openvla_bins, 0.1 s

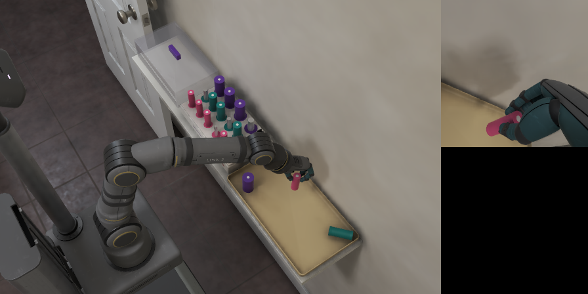R 202 80 1366, 4 55 83, 98 -16 6, 13, tips 13 27 104, 18 51 105, 3 53 105. Base. Camera 1347, -4 -55 -83

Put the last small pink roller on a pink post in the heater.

116 115 134 127 130 131 0 128 128 128 128 128 128 128 128 128 128 128 128
